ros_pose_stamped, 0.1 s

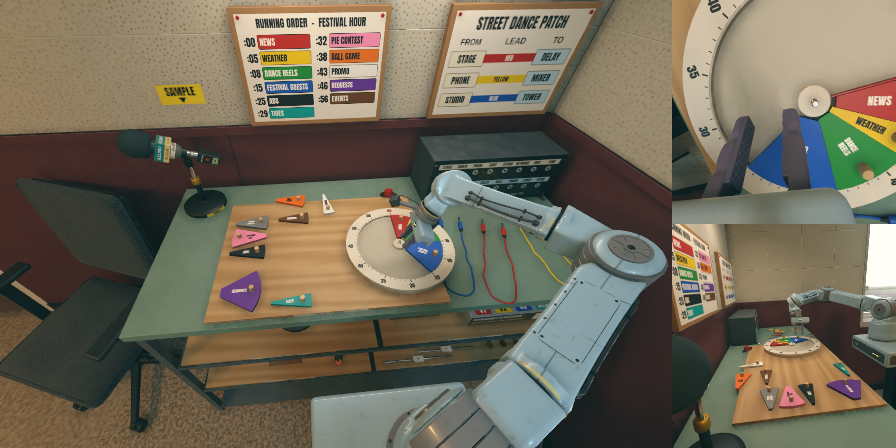R 552 -74 104, 5 43 -90, 99 -12 0, 28. Camera 21 177 703, 71 -7 -71, -9 -100 0
pose: {position: {x: 0.5524, y: -0.0738, z: 0.1043}, orientation: {x: -0.730, y: -0.647, z: -0.164, w: 0.148}}
gripper: {position: 0.0277}

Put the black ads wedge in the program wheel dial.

pose: {position: {x: 0.5622, y: -0.0110, z: 0.1093}, orientation: {x: -0.749, y: -0.624, z: -0.168, w: 0.143}}
